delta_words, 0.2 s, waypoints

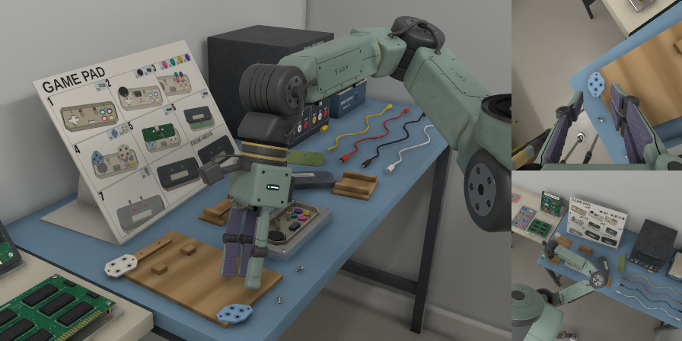R -12 422 615, -15 93 -34, -42 25 87, 42. Base. Camera 487, 0 41 91, 100 0 0

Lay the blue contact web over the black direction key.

R left 14 down 14 near 18 tipaway 13 tipright 6 B500500500
